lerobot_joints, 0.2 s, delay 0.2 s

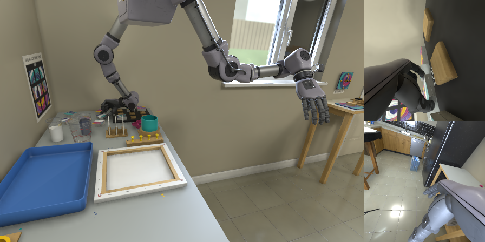R joints 29 2 67 -36 -97 119, 557 -412 251, 28 -10 -95, -47 -88 -5, 96, tips 15 -12 123, 26 105 124, 5 106 125, -16 106 122, -40 102 103. L joints -39 9 70 -11 -96 104, -183 403 23, -77 -28 -57, 41 -91 -11, 33, tips 14 -13 124, 23 -79 125, 5 -43 71, -11 -40 63, -27 -38 56. Torso joints 782. Base. Camera -204 -852 474, 39 84 -37, 92 -39 6
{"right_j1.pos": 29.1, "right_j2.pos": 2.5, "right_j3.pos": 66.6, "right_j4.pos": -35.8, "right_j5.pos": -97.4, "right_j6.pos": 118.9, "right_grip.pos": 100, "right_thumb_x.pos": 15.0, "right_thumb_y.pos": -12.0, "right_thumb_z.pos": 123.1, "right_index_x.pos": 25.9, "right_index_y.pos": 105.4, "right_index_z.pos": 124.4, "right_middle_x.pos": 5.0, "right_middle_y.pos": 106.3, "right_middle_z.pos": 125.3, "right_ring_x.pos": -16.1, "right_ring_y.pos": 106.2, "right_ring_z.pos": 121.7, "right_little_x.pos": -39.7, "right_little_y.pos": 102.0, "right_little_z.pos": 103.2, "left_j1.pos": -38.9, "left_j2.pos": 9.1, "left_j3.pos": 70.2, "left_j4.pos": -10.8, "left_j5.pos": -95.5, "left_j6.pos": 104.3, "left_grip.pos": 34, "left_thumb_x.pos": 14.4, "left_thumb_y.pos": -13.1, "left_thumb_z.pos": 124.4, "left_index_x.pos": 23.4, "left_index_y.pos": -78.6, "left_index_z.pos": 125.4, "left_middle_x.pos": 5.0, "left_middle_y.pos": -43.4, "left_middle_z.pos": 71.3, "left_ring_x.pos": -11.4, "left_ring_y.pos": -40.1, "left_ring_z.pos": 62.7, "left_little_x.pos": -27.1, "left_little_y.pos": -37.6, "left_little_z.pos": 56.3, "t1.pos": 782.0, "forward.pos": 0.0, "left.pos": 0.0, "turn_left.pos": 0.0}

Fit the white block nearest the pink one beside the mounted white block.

{"right_j1.pos": 29.2, "right_j2.pos": 2.5, "right_j3.pos": 66.6, "right_j4.pos": -35.8, "right_j5.pos": -97.3, "right_j6.pos": 118.9, "right_grip.pos": 100, "right_thumb_x.pos": 15.0, "right_thumb_y.pos": -12.0, "right_thumb_z.pos": 123.1, "right_index_x.pos": 25.9, "right_index_y.pos": 105.4, "right_index_z.pos": 124.4, "right_middle_x.pos": 5.0, "right_middle_y.pos": 106.3, "right_middle_z.pos": 125.3, "right_ring_x.pos": -16.1, "right_ring_y.pos": 106.2, "right_ring_z.pos": 121.8, "right_little_x.pos": -39.7, "right_little_y.pos": 102.0, "right_little_z.pos": 103.2, "left_j1.pos": -43.0, "left_j2.pos": 10.6, "left_j3.pos": 80.8, "left_j4.pos": -12.1, "left_j5.pos": -101.3, "left_j6.pos": 101.8, "left_grip.pos": 18, "left_thumb_x.pos": 15.8, "left_thumb_y.pos": -28.0, "left_thumb_z.pos": 122.3, "left_index_x.pos": 22.4, "left_index_y.pos": -63.7, "left_index_z.pos": 123.4, "left_middle_x.pos": 5.0, "left_middle_y.pos": -43.5, "left_middle_z.pos": 66.2, "left_ring_x.pos": -11.4, "left_ring_y.pos": -41.2, "left_ring_z.pos": 57.8, "left_little_x.pos": -27.1, "left_little_y.pos": -38.6, "left_little_z.pos": 53.1, "t1.pos": 782.0, "forward.pos": 0.0, "left.pos": 0.0, "turn_left.pos": 0.0}
